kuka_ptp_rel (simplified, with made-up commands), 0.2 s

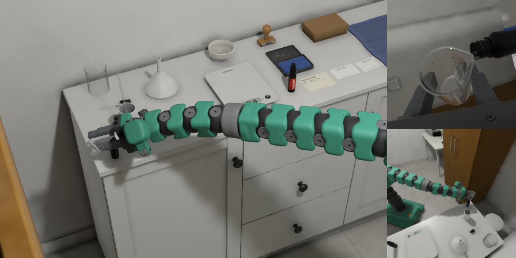R joints 23 32 -12 1 -113 -7 13, 1006 35 103, 89 37 -28, -24 -15 -96, 45. Torso joints 275. Camera 227 1124 1339, 30 -67 -68, -93 -38 -3

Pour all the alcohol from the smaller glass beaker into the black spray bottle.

PTP_REL {A1 1.00, A2 0.31, A3 -0.57, A4 -0.30, A5 0.88, A6 -0.05, A7 0.34}
GRIP(29.7)
